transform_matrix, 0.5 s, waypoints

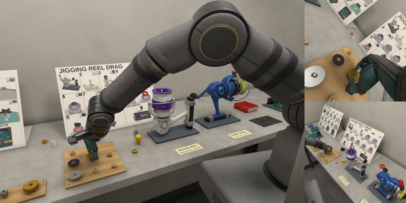R 360 468 26, 0 0 -100, 94 34 0, 17, tips 14 18 91, 14 58 92, 5 36 57. Base. Camera -198 400 390, 92 -22 -33, -23 -97 -1
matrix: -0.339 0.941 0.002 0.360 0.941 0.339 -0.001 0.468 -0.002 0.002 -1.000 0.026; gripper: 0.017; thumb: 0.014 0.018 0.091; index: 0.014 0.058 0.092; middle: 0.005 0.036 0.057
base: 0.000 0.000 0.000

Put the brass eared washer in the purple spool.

matrix: -0.022 1.000 0.001 0.415 1.000 0.022 -0.003 0.335 -0.003 0.001 -1.000 0.175; gripper: 0.002; thumb: 0.014 0.020 0.090; index: 0.014 0.054 0.091
